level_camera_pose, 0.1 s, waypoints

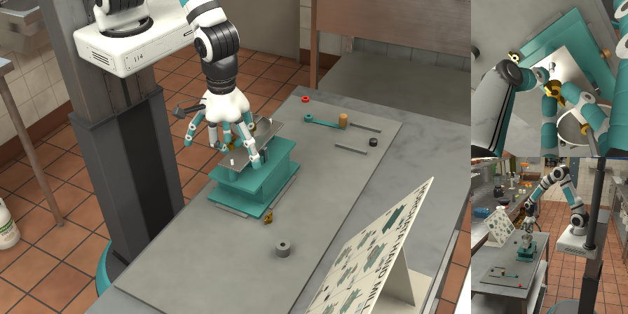R -70 680 890, 0 100 0, 53 0 85, 20, tips 0 -13 145, 89 -29 145, 12 16 146, -12 17 145, -89 -29 145. Base. Camera 883, -5 63 78, 100 8 0
R483670472500600500553500585020t500500500i500500500m500500500r500500500l500500500 B500500500

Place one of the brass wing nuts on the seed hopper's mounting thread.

R482674472500600500553500585006t500513492i501500500m490491494r509491494l499499500 B500501500
